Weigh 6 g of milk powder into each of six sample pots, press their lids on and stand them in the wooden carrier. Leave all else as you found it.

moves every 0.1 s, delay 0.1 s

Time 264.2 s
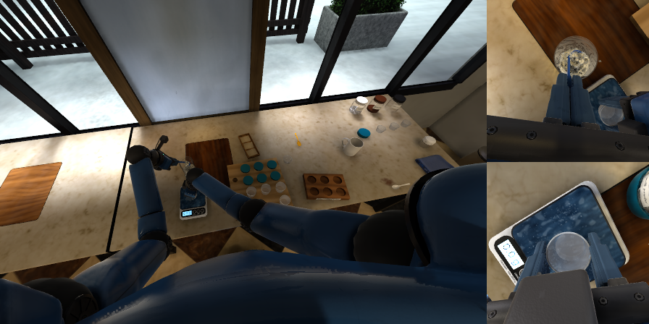C558 R433719335466594505515500599051e512637285 L419683361520587545583509446006e436648262 E490557

hold
hold
hold
hold
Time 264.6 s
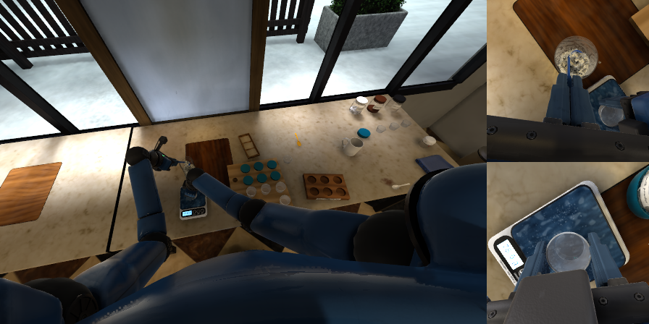C558 R433719335466594505515500599051e512637285 L419683361520587546583509446006e437648261 E490557

hold
R500500500500500500515
hold
hold
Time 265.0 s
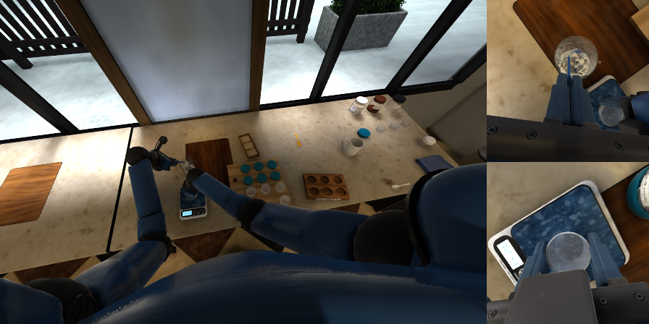C558 R433719335466594505515500599051e512637285 L419683361520587545583509446006e437648261 E490557

hold
hold
hold
R501498499
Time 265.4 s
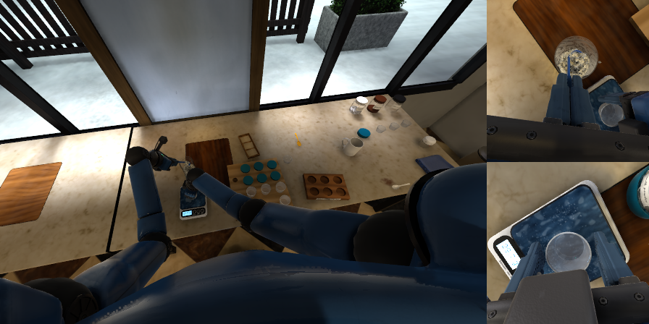C558 R433719335466594505515500599066e512637285 L419683361520587545583509446006e437648261 E490557

R503492499
R506484499
R512471497500499501500
R518462493500497502500
